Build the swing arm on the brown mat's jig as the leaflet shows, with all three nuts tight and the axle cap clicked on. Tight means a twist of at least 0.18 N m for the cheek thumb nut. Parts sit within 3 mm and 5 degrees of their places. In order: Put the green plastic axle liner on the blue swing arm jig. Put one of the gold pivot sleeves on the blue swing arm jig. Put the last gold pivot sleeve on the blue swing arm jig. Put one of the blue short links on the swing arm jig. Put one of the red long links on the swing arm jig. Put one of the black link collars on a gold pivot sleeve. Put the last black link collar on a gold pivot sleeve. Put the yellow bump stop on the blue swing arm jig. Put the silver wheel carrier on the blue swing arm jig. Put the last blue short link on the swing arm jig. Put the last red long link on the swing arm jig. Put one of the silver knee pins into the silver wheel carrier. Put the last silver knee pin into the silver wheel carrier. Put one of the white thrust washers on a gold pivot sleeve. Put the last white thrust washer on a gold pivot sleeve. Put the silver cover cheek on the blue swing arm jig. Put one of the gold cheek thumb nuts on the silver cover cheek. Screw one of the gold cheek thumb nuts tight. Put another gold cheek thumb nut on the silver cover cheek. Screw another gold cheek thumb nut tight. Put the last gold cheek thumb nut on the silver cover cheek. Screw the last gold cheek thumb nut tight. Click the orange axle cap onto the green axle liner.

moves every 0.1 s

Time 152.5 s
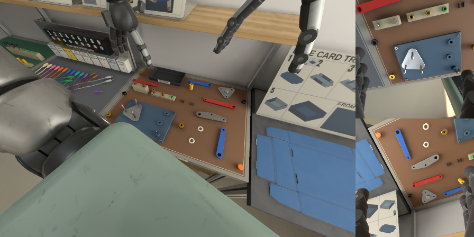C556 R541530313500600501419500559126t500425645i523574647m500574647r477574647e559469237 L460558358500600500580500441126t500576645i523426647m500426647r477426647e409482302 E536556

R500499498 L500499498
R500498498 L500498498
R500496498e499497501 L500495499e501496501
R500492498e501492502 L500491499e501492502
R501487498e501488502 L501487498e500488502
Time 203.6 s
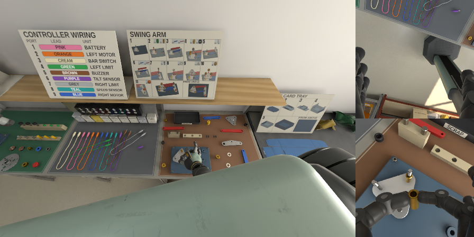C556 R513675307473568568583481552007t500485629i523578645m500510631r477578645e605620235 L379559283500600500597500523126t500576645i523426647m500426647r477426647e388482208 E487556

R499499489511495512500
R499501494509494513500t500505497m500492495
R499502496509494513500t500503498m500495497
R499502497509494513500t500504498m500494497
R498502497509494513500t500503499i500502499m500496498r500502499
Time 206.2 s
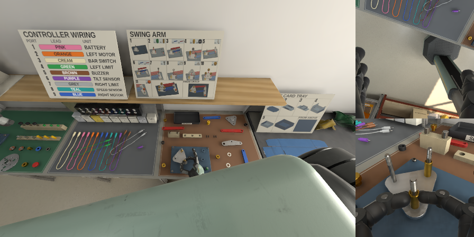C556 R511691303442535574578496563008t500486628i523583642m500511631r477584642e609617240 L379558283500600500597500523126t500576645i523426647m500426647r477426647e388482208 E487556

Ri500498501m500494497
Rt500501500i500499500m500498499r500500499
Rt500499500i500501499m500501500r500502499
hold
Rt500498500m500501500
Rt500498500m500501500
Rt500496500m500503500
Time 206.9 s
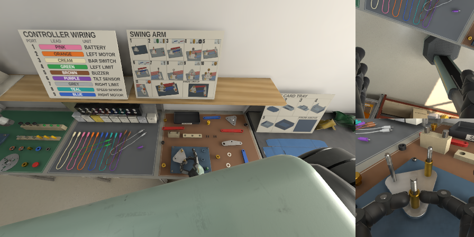C556 R511691302442535574578496563011t500484628i523583642m500513631r477584642e609617240 L379558283500600500597500523126t500576645i523426647m500426647r477426647e388482208 E487556

Rm500505499
Ri500502499r500501499
Ri500510494m500503500r500509494
Ri500512493m500501500r500513492
Rt500500501i500512492r500513491
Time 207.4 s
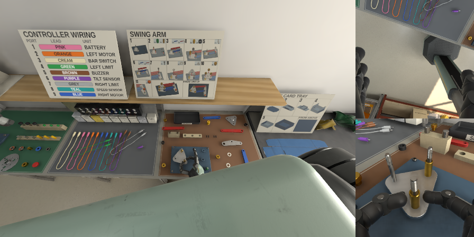C556 R511691303442535574578496563019t500481628i523591638m500518630r477592638e609618240 L379558283500600500597500523126t500576645i523426647m500426647r477426647e388482208 E487556

Ri500510493r500509493
Ri500507494
Ri500505496r500505495
hold
Ri500503497
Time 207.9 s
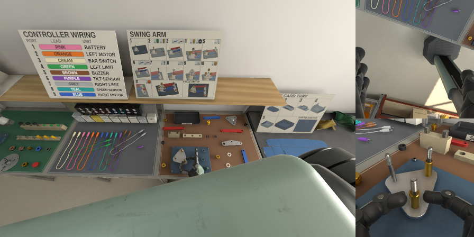C556 R511691303442535574578496563019t500481629i523601631m500518630r477598634e609617240 L379558283500600500597500523126t500576645i523426647m500426647r477426647e388482208 E487556

Ri500502498e498500494
Re497499483
Ri500503498e495498475
Re493498473
R501499500i500501499e491498473
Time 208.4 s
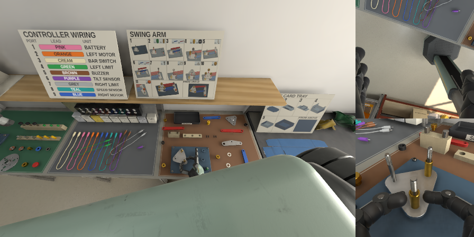C556 R511691302443535574578496563019t500481629i523602630m500518630r477598633e607617231 L379558283500600500597500523126t500576645i523426647m500426647r477426647e388482208 E487556

Re490498474
Re488498474
Re486498474
Re484498475
R501495499t500496500m500503500e489497479
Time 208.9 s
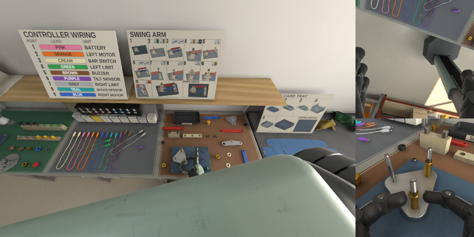C556 R511691303442535574578496563019t500481629i523602629m500518630r477598633e601616216 L379559283500600500597500523126t500576645i523426647m500426647r477426647e388482208 E487556

R501485499t500493500m500506500
R501477500t500494500
R501475500
R504479500498502500500e511491499
R512486501494506498500e509490496
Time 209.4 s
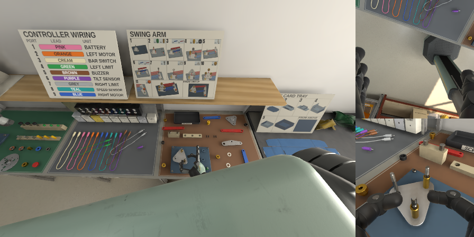C556 R512681303443536574579496562030t500475629i523602629m500523630r477598633e604611212 L379558283500600500597500523126t500576645i523426647m500426647r477426647e388482208 E487556

R518491502491510496500e503490489
R521492502489512495500
R522491502489513495500
R523491503489514494500
R522492503490515494500
